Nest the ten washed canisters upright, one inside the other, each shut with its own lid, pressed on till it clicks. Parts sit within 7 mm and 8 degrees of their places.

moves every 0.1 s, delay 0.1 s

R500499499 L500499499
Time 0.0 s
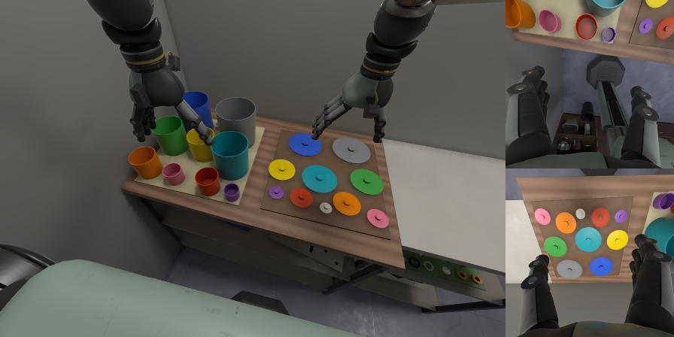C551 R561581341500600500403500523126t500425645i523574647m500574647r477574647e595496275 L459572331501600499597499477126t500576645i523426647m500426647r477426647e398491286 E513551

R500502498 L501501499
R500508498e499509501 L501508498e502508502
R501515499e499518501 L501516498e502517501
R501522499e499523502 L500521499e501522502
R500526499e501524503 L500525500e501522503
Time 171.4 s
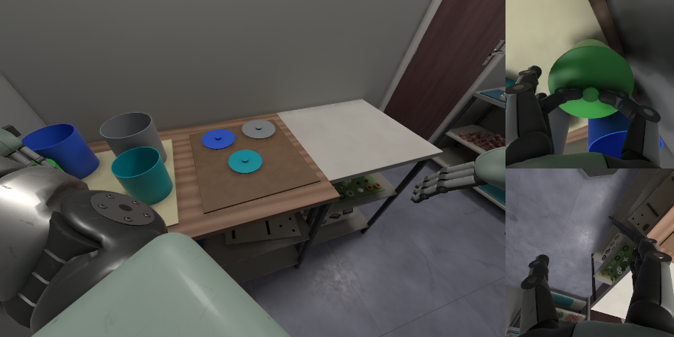C545 R606583301500600499424501565126t500425645i523574647m500574647r477574647e607498226 L336604348499600500404499530020t500521628i523422645m500483630r477422645e386513291 E540545

R500495498e499495502 L501493499e499497502
R500487498e499487502 L501484498e499489502
R500479498e499481502 L500476498e500481502
R501474498e498478502 L500470498e502477503
R501474498e497477502 L501470498e502477503
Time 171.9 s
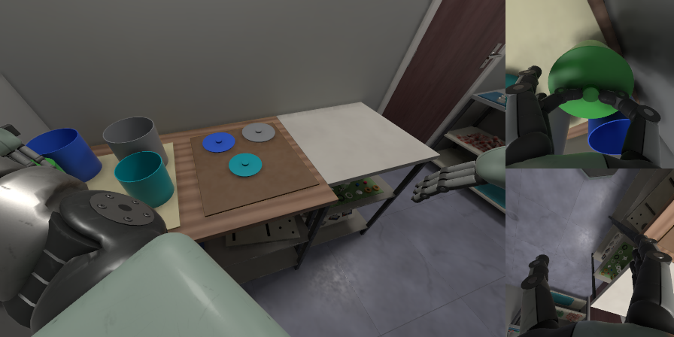C545 R606583300500600499424501565126t500425645i523574647m500574647r477574647e607499226 L336604348499600500404499530020t500521628i523422645m500483630r477422645e386514290 E540545

R500477499e498478502 L501474498e501479503
R500481499e500480502 L500479498e500480503
R501487498e502484503 L500485498e499484502
Re501492502
Lm500523484
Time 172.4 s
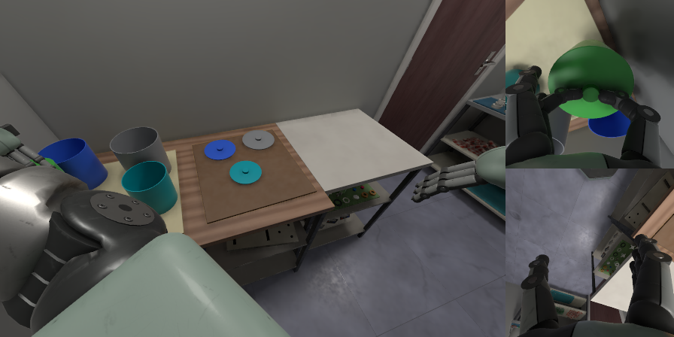C545 R606583300500600500424501565126t500425645i523574647m500574647r477574647e607498226 L336604348499600500404499530020t500521628i523422645m500483630r477422645e386514291 E540545

R500500498
hold
hold
hold
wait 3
L501495499
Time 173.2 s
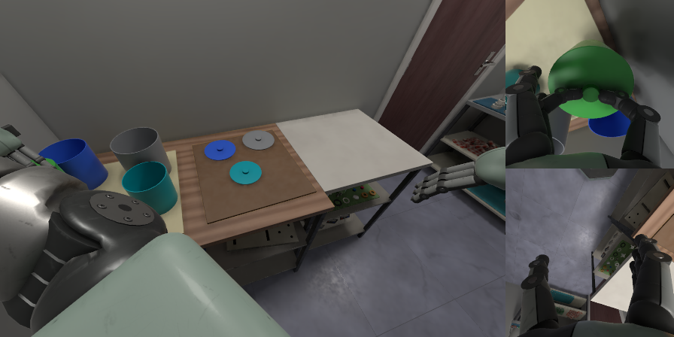C545 R606583300500600500424501565126t500425645i523574647m500574647r477574647e607498226 L336604348499600500404499530020t500521628i523422645m500483630r477422645e386513290 E540545

L503493499
L506490498500501500500
L512486498
L518482498501502500500
L526478498501503500500
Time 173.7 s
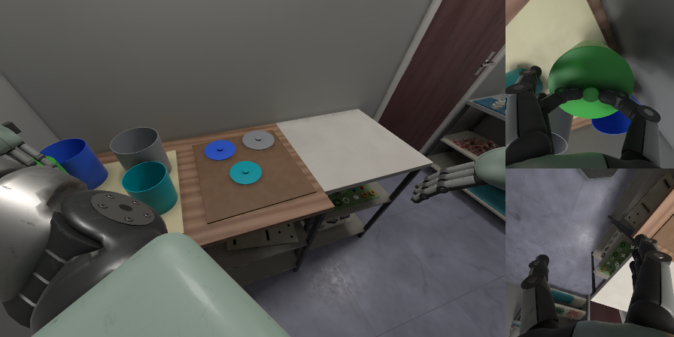C545 R606583300500600499424501565126t500425645i523574647m500574647r477574647e607498226 L339601348499600500405499530020t500521628i523422645m500483630r477422645e387511289 E540545

L532475499500503500500
L538474499500504500500
L543474499500505499500
L546475499500505499500
L548476499500505499500
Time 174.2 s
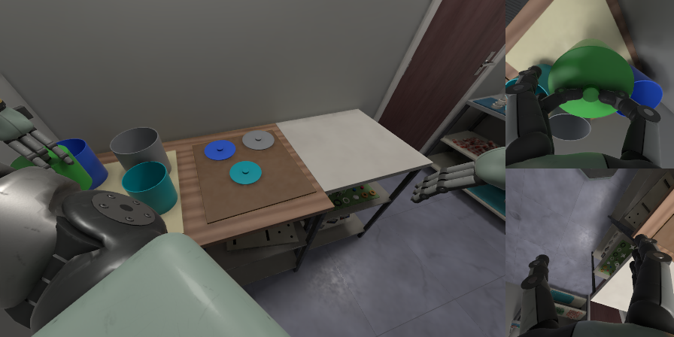C545 R606583300500600499424501565126t500425645i523574647m500574647r477574647e607498226 L357590348499600501407499537020t500521628i523422645m500484630r477422645e391502280 E540545

L549480499500505499500
L550484500500505500500
L552489500500505500500e501498494
L552493500500506499500
L550497500500506499500
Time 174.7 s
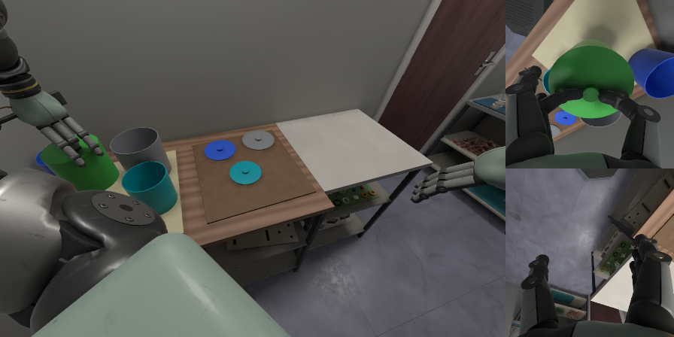C545 R606583301500600499424501565126t500425645i523574647m500574647r477574647e607498226 L384581349499600501411498546020t500521628i523422645m500484630r477422645e394497274 E540545

L550500499500505499500
L547502499500505499500
L542503499500505499500
L535503500501504499500
L528503499501503499500
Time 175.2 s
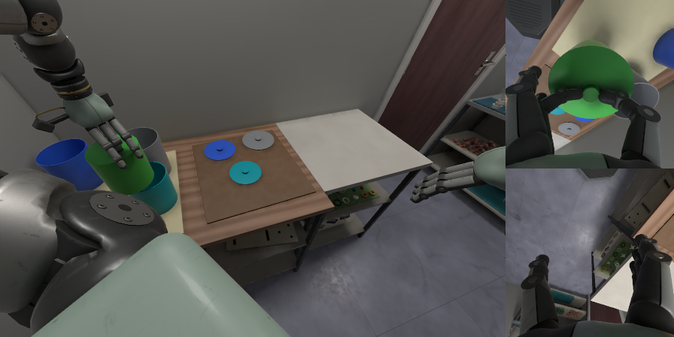C545 R606583301500600499424501565126t500425645i523574647m500574647r477574647e607498226 L412583349499600500417499555020t500521628i523422645m500484630r477422645e393498277 E540545

L519502499500502500500t500487494m500523483
L513500498500501500500
L507499498
L503498498
hold
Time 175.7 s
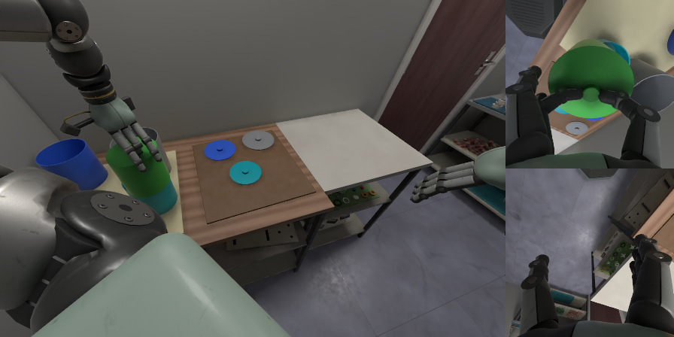C545 R606583300500600499424501565126t500425645i523574647m500574647r477574647e607498226 L420585350499600501418499557020t500521629i523422645m500484630r477422645e393499280 E540545

hold
hold
hold
hold
L499497500
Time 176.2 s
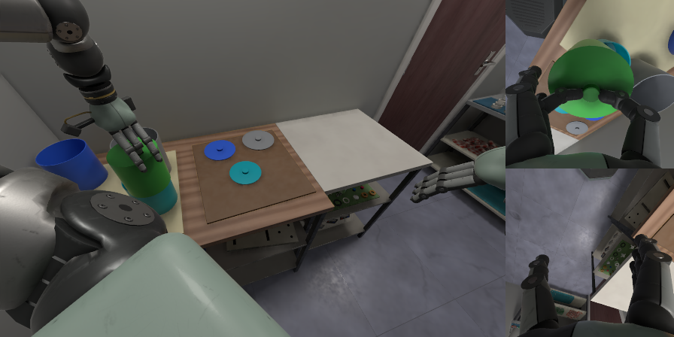C545 R606583301500600500424501565126t500425645i523574647m500574647r477574647e607498226 L420585350500600501418499557020t500521629i523422645m500484630r477422645e393499280 E540545

L497497502
L494497504
L491497506
L488498509
L487499511
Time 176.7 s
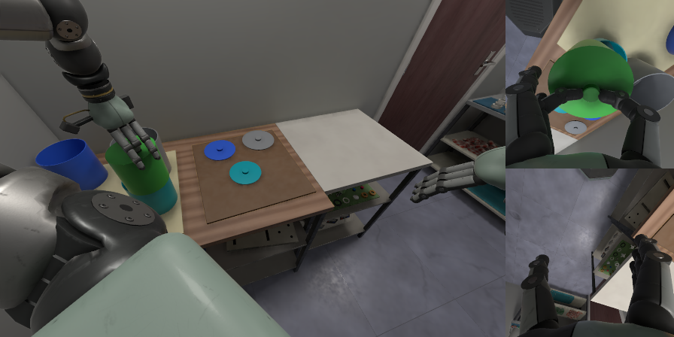C545 R606583301500600500424501565126t500425645i523574647m500574647r477574647e607498226 L418585352500600501418499557020t500521629i523422645m500484630r477422645e393499281 E540545

L488500510
L489501509
L492504506
L495508503
L498515501
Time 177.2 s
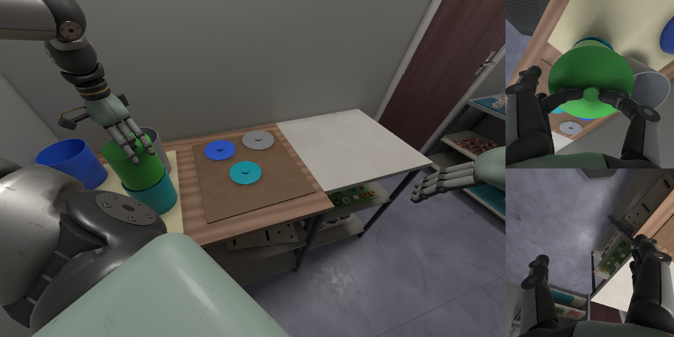C545 R606583300500600499424501565126t500425645i523574647m500574647r477574647e607498226 L412587358500600501418500557020t500521629i523422645m500484630r477422645e393500285 E540545

L499521499
L500528498
L500534498
L500537498
L500537498
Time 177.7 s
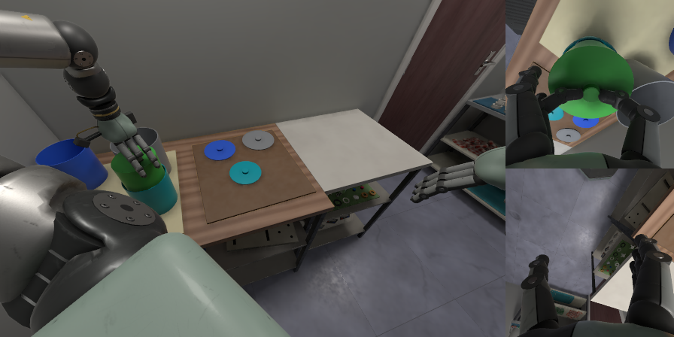C545 R606583300500600500424500565126t500425645i523574647m500574647r477574647e607498226 L411602359500600501418499557020t500521629i523422645m500484630r477422645e390506290 E540545

L501534498
L501528498
L500519498
L500514498500501500500t500490495m500519488
L500508498t500496499m500507497
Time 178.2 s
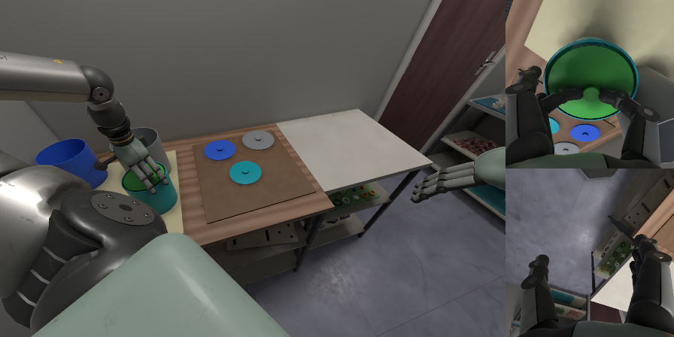C545 R606583300500600499424501565126t500425645i523574647m500574647r477574647e607498226 L411622359500600501418499557020t500522629i523422645m500484630r477422645e387514296 E540545

L500502498t500501500m500500501
Lm500499500
L500500498t500501500
Lm500499499
Lt500503500m500497500
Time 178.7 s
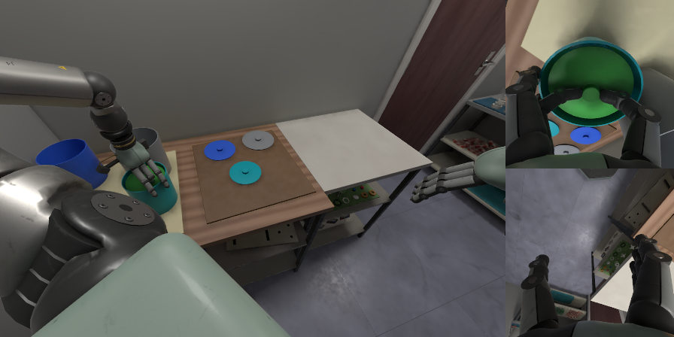C545 R606583301500600500424500565126t500425645i523574647m500574647r477574647e607498226 L410623359500600501418499558024t500523629i523422645m500482631r477422645e387515297 E540545

Lt500506500i500492496m500493500r500492496
Lt500507500i500484491m500492500r500486492
Li500483490m500492500r500486492
Li500484489r500487492
Lm500496501r500490493
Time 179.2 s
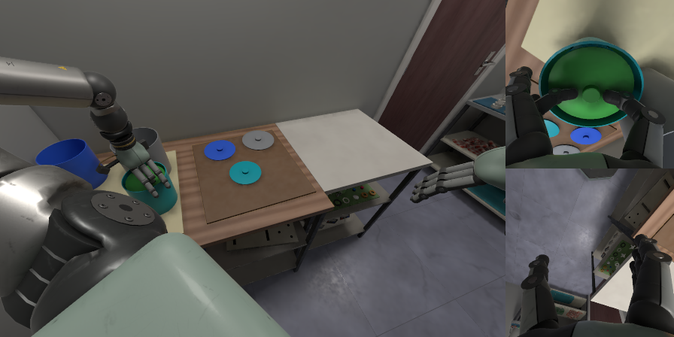C545 R606583301500600500424500565126t500425645i523574647m500574647r477574647e607498226 L410623359500600500419499558036t500529629i523410638m500475630r477411639e387515297 E540545

Lt500500501i500493494r500491493
Lt500497501i500495496r500493494
Lt500496500i500497498m500501500
L501499499t500496499i500499500m500503499r500499499
L502495499t500498499m500502499
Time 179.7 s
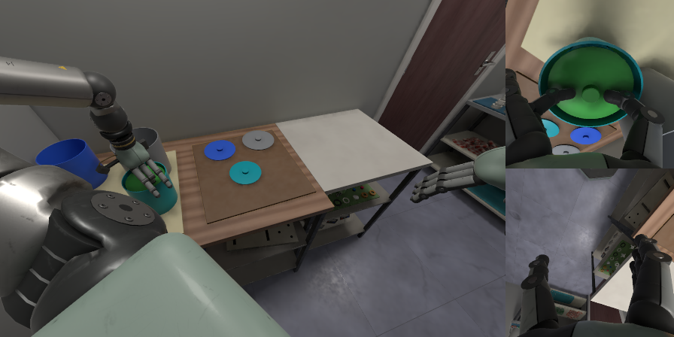C545 R606583301500600500424500565126t500425645i523574647m500574647r477574647e607498226 L410623359500600501419499558038t500528629i523397629m500473630r477398630e387514297 E540545

L503490500t500501500m500499500r500499500
L509483503t500504500i500500499m500497501
L517479506
L526476510t500503500i500499499m500498501
L534473515
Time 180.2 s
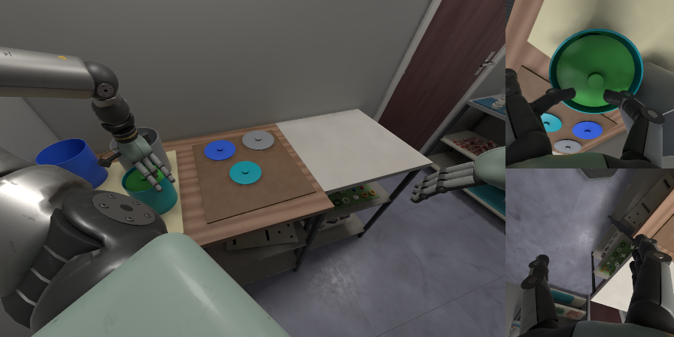C545 R606583301500600500424501565126t500425645i523574647m500574647r477574647e607498226 L415617361500600501419499558039t500529629i523399630m500472630r477397629e388513298 E540545

L540474518e515495526
L544479518e522491530
L547485519e527490532
L549491520501500500500e531491534
L549498520e531496536
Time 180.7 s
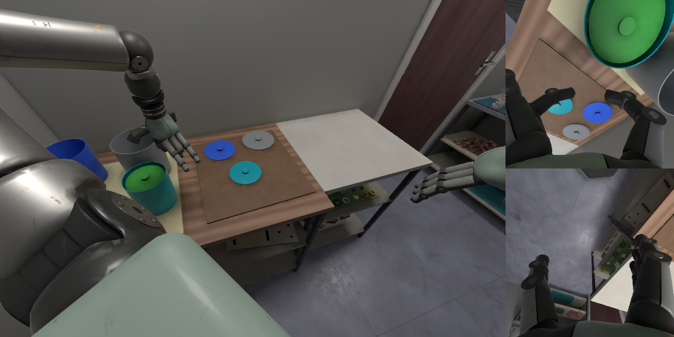C545 R606583301500600499424501565126t500425645i523574647m500574647r477574647e606498226 L437605371499600500418499558041t500530629i523397629m500472631r477397629e397510311 E540545

L548505520e532502537
L545514520e534505536
L544521519e535510535
L542527518e536512533
L539531516
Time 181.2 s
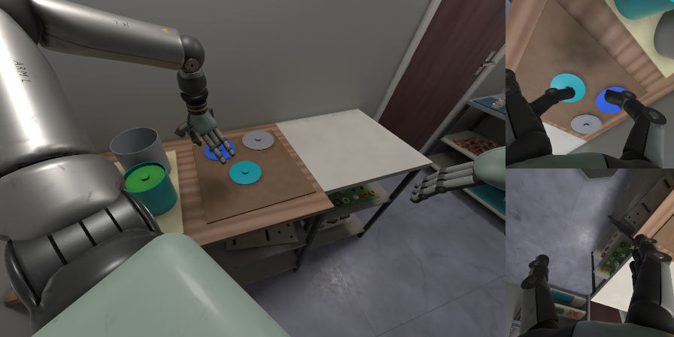C545 R606583300500600500424501565126t500425645i523574647m500574647r477574647e606498226 L463611382499600500418499558041t500530629i523397629m500472631r477397629e416510330 E540545

L537535515
L535538514
L532539513
L528538512
L523533510
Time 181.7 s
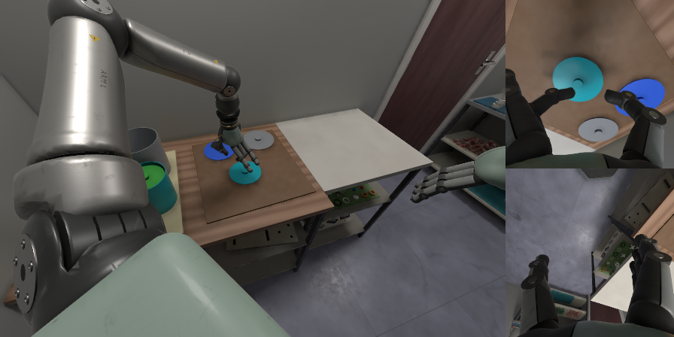C545 R605583300500600500424501565126t500425645i523574647m500574647r477574647e606498226 L483631390499600500418499558041t500530629i523397629m500472631r477397629e437518345 E540545

L517526508
L511518505
L507510502
L503503500
hold
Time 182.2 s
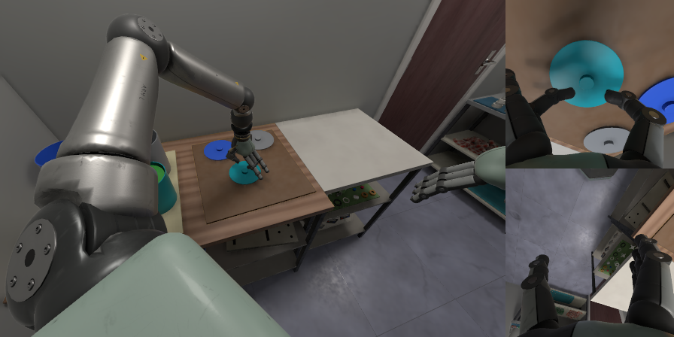C545 R605583300500600500424501565126t500425645i523574647m500574647r477574647e606497225 L492645394500600500418499558041t500530629i523397629m500472631r477397629e449525350 E540545

hold
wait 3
L499498499
hold
hold
hold
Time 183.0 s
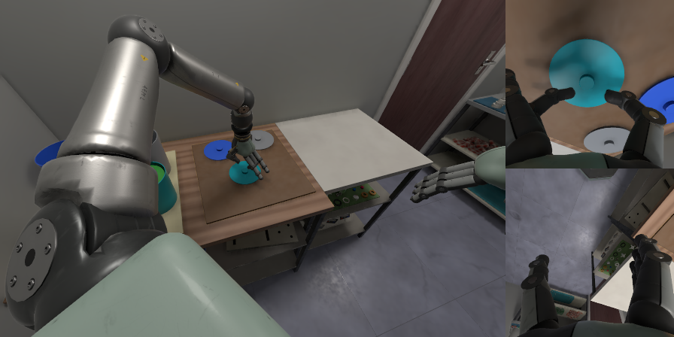C545 R605583300500600500424500565126t500425645i523574647m500574647r477574647e606498225 L492645395500600501419499558041t500530629i523397629m500472631r477397629e449526350 E540545

L501503499
L502507498
L503511498
L504515498t500496500m500502500
L503516498t500493500m500505500
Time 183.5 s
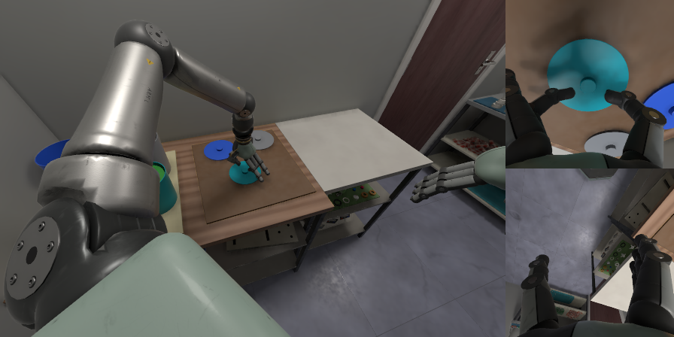C545 R605583300500600500424500565126t500425645i523574647m500574647r477574647e606498226 L493649395500600501419499558041t500530629i523397629m500472631r477397629e450527351 E540545

L501513498
L500508499m500505500
L500504499m500505500
L500502499
Lt500503500m500504501
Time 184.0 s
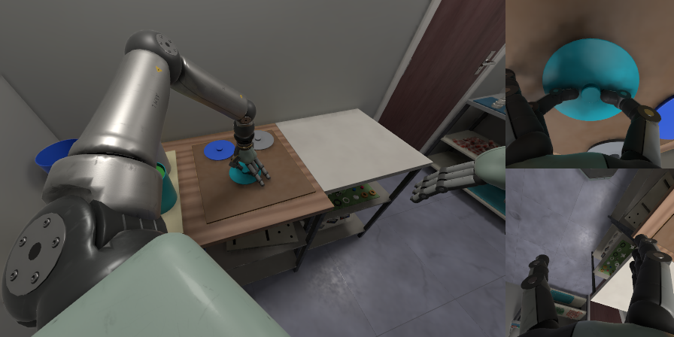C545 R605583300500600500424500565126t500425645i523574647m500574647r477574647e606498226 L494654395500600501419500558029t500524629i523397629m500478630r477397629e452531353 E540545

Lm500504501
Lm500504501
Lm500504501
Lm500504501
Lm500504501
Lm500501501
Lt500493498i500503502m500507497r500502502
Lt500487495i500506505m500515491r500505505
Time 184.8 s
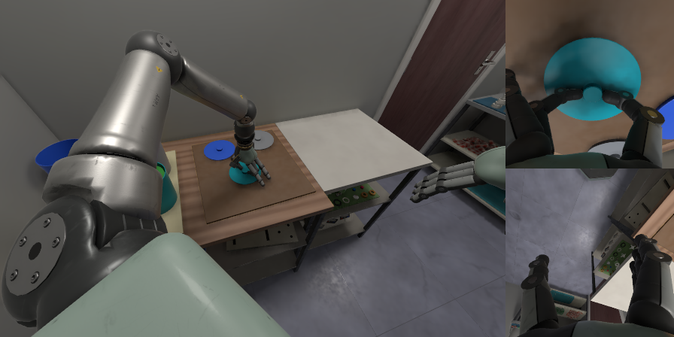C545 R605583300500600500424500565126t500425645i523574647m500574647r477574647e606498226 L494654395500600501419500558026t500527628i523397629m500483630r477397629e452531353 E540545

Lt500483493i500506505m500522487r500506505
Li500506505r500507505
Li500506505r500506505
Li500507505r500507505
Li500507504m500523487r500507504
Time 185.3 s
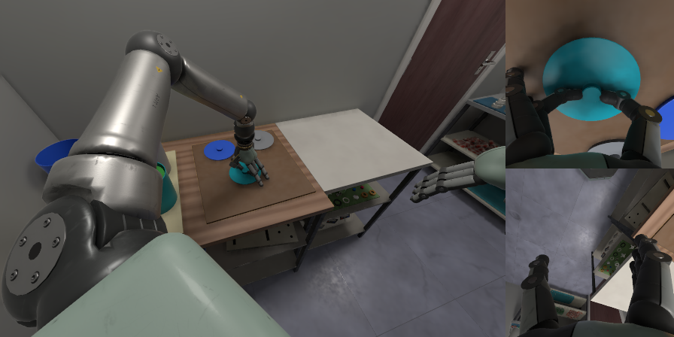C545 R605583300500600500424500565126t500425645i523574647m500574647r477574647e606498226 L494655395500600501419500558022t500523628i523405635m500483629r477405635e452531353 E540545

L498500499i500507504r500506504
L498495499i500507504r500507504
L498489499i500507504r500507504
L499479499i500507504m500523485r500506504
L500469498i500507504r500505503
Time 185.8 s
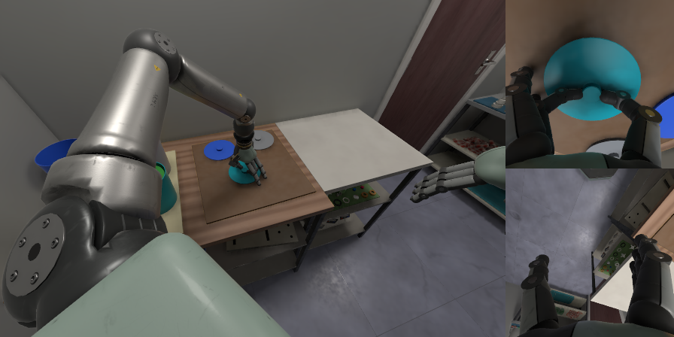C545 R605583300500600499424501565126t500425645i523574647m500574647r477574647e606498225 L493653394500600500419500558022t500523628i523415641m500484630r477415642e452530352 E540545

L500458497
L500451498i500504502r500501500
L500449499
L500448499r500501500
L500447499
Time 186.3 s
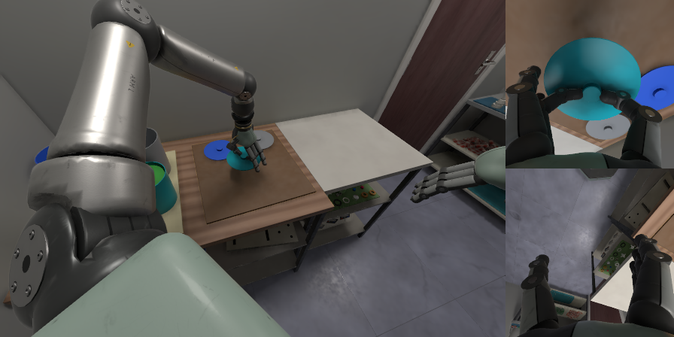C545 R605583300500600500424500565126t500425645i523574647m500574647r477574647e606498225 L493631395500600501419499558022t500523628i523422645m500484630r477419644e446518347 E540545

L500450498r500503501
L500457498e501484491
L500466499e500493496
L501477499e501498499
L500486499
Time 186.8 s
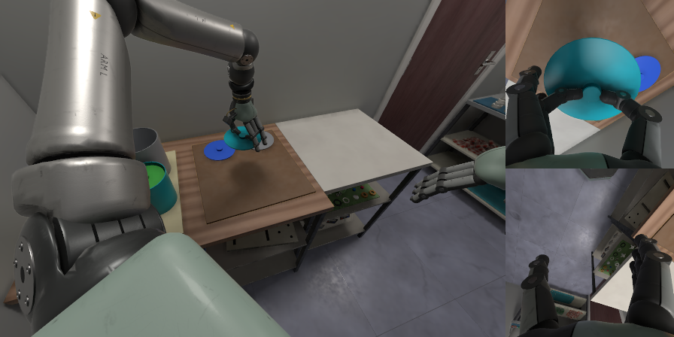C545 R605583300500600500424500565126t500425645i523574647m500574647r477574647e606498226 L493606395500600501419499558022t500523628i523422645m500484630r477422645e443508341 E540545

L500492498
hold
hold
hold
hold
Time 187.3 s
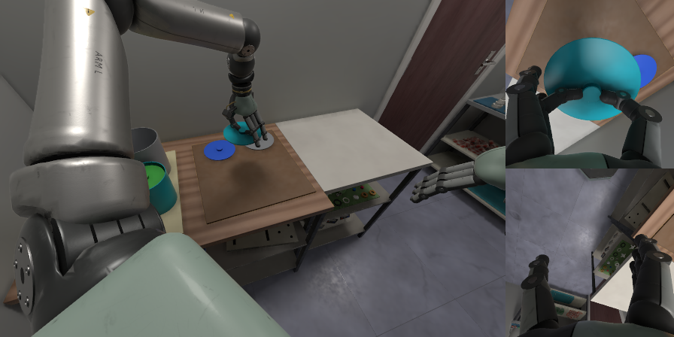C545 R605583300500600500424500565126t500425645i523574647m500574647r477574647e606498226 L493603395500600501419499558022t500523628i523422645m500484630r477422645e443507340 E540545

L500499499
B500504505
B499514518
B497529536
B495541550
B494547558
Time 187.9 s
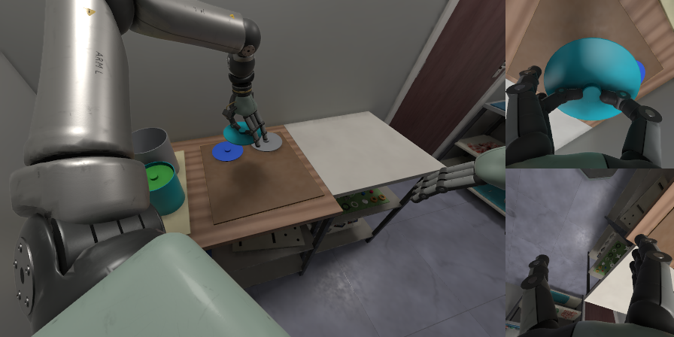C545 R605584301499600500424499565126t500425645i523574647m500574647r477574647e603498227 L492602395499600501419498558022t500523628i523422645m500484630r477422645e440507342 E540545

B494546558
B495540550
B496528536
B498513518
hold
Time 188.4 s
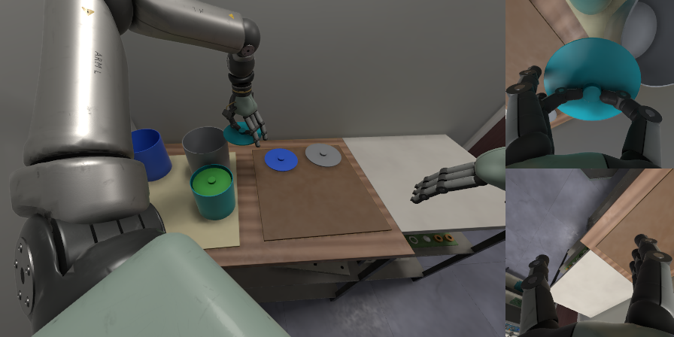C546 R606583299501600499424501565126t500425645i523574647m500574647r477574647e609498223 L495603394501600500419500558022t500523628i523422645m500484630r477422645e445506338 E540545

hold
hold
hold
hold
hold
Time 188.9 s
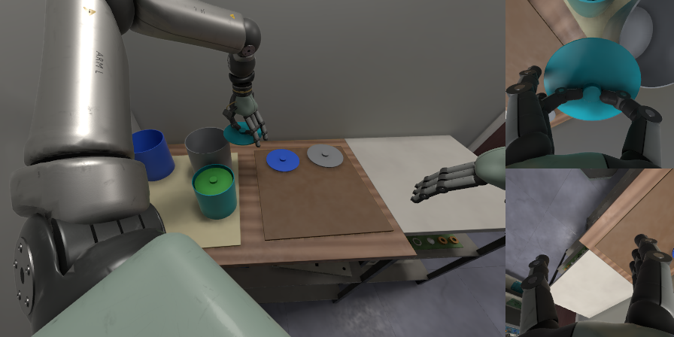C545 R605584300500600500424500565126t500425645i523574647m500574647r477574647e605498226 L493602395499600501419499558022t500523628i523422645m500484630r477422645e442507341 E540545

hold
hold
hold
L499499494
L496499489
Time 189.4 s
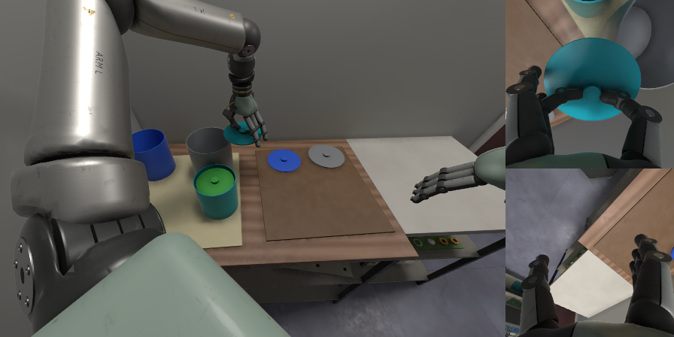C545 R605583300500600500424500565126t500425645i523574647m500574647r477574647e606498226 L493603395500600501419499558022t500523628i523422645m500484630r477422645e443507340 E540545

L494499480
L493499470500501500500
L491500460
L490501453500501500500
L489504450500502500500
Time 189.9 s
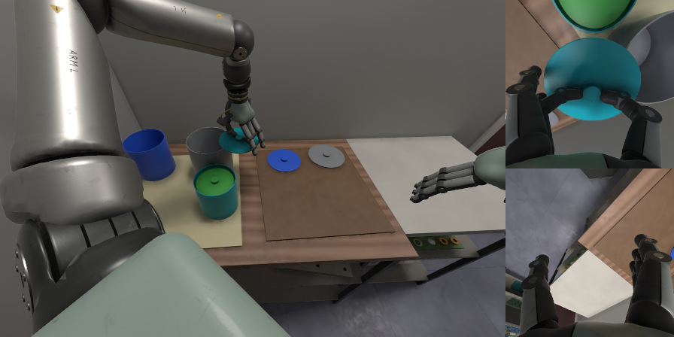C545 R605583300500600499424500565126t500425645i523574647m500574647r477574647e606498226 L490603379500600501419499559022t500523628i523422645m500484630r477422645e429507336 E540545

L489507449
L489510451499501500500
L489512454499501500500
L491512461500501500500
L493510468500501500500
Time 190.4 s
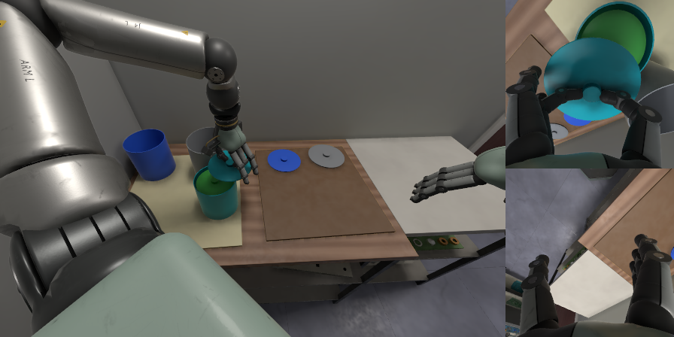C545 R605583300500600500424500565126t500425645i523574647m500574647r477574647e606498226 L484608356500600501421499561022t500523628i523422645m500484630r477422645e417511332 E540545

L495506478
L497504486
L499501493
hold
hold
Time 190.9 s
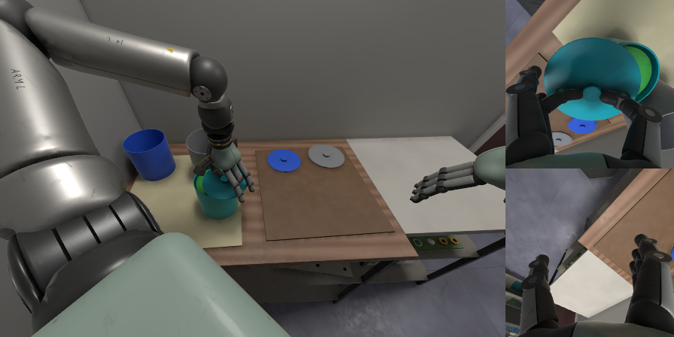C545 R606583300500600500424500565126t500425645i523574647m500574647r477574647e606498226 L482612346500600501421499561022t500523628i523422645m500484630r477422645e413515331 E540545

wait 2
L497500501t500486494m500523483r500501500
L494502504e499500499
L489503508e497498496
L485504511e493502496
L483505512e490508497
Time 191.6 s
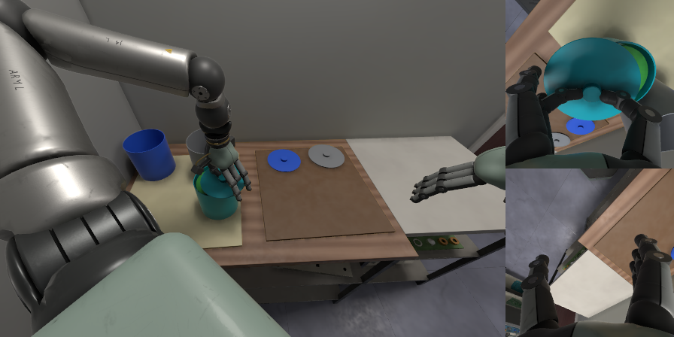C545 R605583300500600500424500565126t500425645i523574647m500574647r477574647e606498226 L479613348500600501421499561022t500523628i523422645m500484630r477423645e411515330 E540545

L483507512e493504496
L486508510e499496496
L492508506e502497500
L496508502e503501503
L499508499
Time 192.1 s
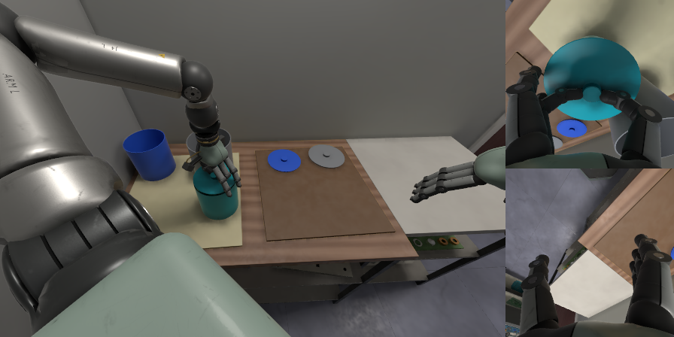C545 R606583300500600500424501565126t500425645i523574647m500574647r477574647e606498226 L472617354500600501421500561022t500523628i523422645m500484630r477423645e408516328 E540545

L500505498
L500502498
hold
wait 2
L500502498
L500505498
